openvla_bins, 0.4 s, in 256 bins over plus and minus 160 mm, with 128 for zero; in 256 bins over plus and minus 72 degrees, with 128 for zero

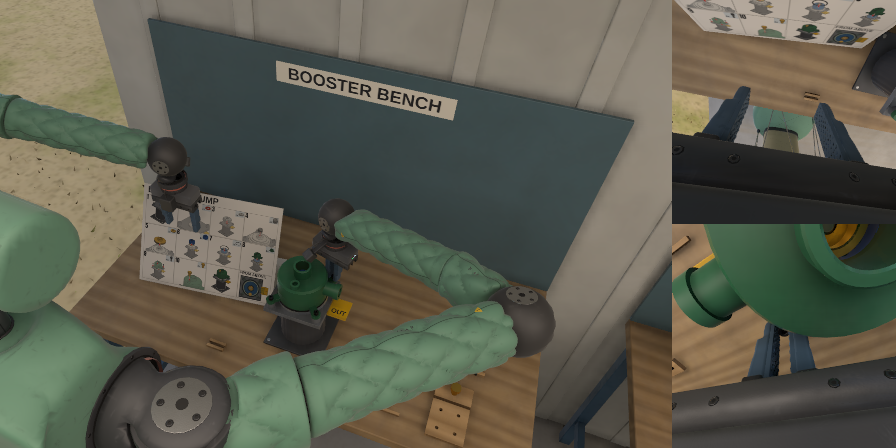R -7 133 1372, -4 72 69, -82 -42 39, 12. L -389 -4 1320, -4 71 70, 94 27 -22, 68. Base. Camera 1997, 4 -71 -70

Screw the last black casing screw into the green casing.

129 128 128 119 185 190 0 128 128 128 128 128 128 158 128 128 128
